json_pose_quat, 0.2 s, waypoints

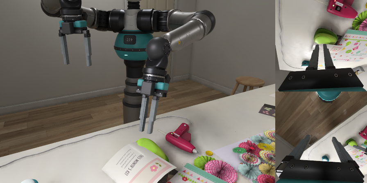R 458 -63 243, 0 0 -100, 0 100 0, 80. L 577 222 92, 34 -6 -94, 19 98 1, 15. Camera 1053 348 401, -89 -28 -37, -30 95 -1
{"right": {"position": [0.458, -0.063, 0.243], "rotation": [0.000, 0.000, 1.000, 0.000], "gripper": 0.080}, "left": {"position": [0.577, 0.222, 0.092], "rotation": [0.172, 0.095, 0.980, -0.013], "gripper": 0.015}}

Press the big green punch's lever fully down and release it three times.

{"left": {"position": [0.564, 0.229, 0.122], "rotation": [0.168, 0.094, 0.981, -0.013], "gripper": 0.050}}
